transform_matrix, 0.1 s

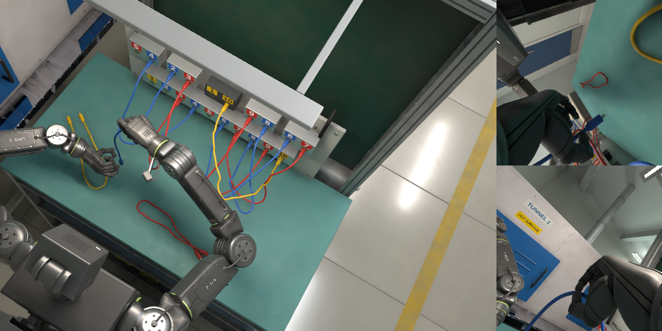R 472 148 383, 11 72 -68, 15 67 73, 0, tips 15 30 91, 16 44 92, 6 38 53, -8 36 47, -18 35 43. L 454 175 146, 73 -58 -37, 67 72 17, 14, tips 14 -21 91, 14 -58 91, 5 -36 62, -9 -34 56, -18 -32 50. Base. Camera 16 -312 1710, 38 8 -92, 49 -86 13
right matrix: -0.983 0.149 0.106 0.472 0.179 0.667 0.723 0.148 0.037 0.730 -0.682 0.383; gripper: 0.000; thumb: 0.015 0.030 0.091; index: 0.016 0.044 0.092; middle: 0.006 0.038 0.053; ring: -0.008 0.036 0.047; little: -0.018 0.035 0.043
left matrix: -0.167 0.668 0.726 0.454 0.370 0.724 -0.581 0.175 -0.914 0.172 -0.368 0.146; gripper: 0.014; thumb: 0.014 -0.021 0.091; index: 0.014 -0.058 0.091; middle: 0.005 -0.036 0.062; ring: -0.009 -0.034 0.056; little: -0.018 -0.032 0.050
base: 0.000 0.000 0.000

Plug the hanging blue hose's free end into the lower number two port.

right matrix: -0.983 0.149 0.105 0.473 0.178 0.666 0.724 0.148 0.038 0.731 -0.682 0.384; thumb: 0.016 0.038 0.087; index: 0.018 0.035 0.087; little: -0.018 0.034 0.043
left matrix: -0.166 0.664 0.729 0.467 0.372 0.727 -0.578 0.165 -0.913 0.175 -0.367 0.145; index: 0.014 -0.058 0.092; middle: 0.005 -0.037 0.063; little: -0.017 -0.032 0.050
